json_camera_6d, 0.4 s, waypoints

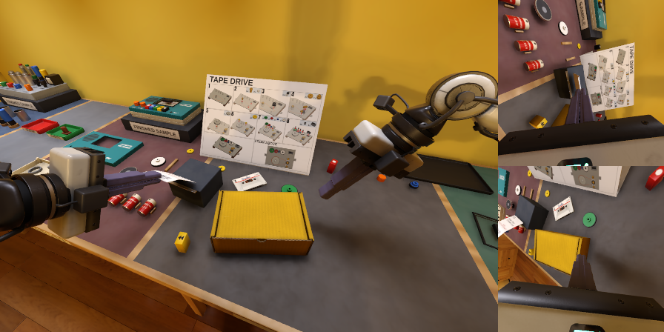R 177 59 433, -47 62 63, 88 37 29, 0. L -215 26 423, 36 -10 93, 23 -96 -19, 0. Base. Camera 459, 0 -76 -65
{"right": {"position": [0.177, 0.059, 0.433], "rotation": [0.052, -0.694, 0.718, 0.883, 0.368, 0.292], "gripper": 0.000}, "left": {"position": [-0.215, 0.026, 0.423], "rotation": [-0.904, -0.278, 0.326, 0.226, -0.956, -0.188], "gripper": 0.000}, "base": [0.000, 0.000, 0.000]}

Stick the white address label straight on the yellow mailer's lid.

{"right": {"position": [0.177, 0.059, 0.433], "rotation": [0.052, -0.695, 0.717, 0.883, 0.368, 0.291], "gripper": 0.000}, "left": {"position": [-0.078, 0.020, 0.395], "rotation": [-0.977, -0.125, 0.173, 0.129, -0.991, 0.016], "gripper": 0.000}, "base": [0.000, 0.000, 0.000]}
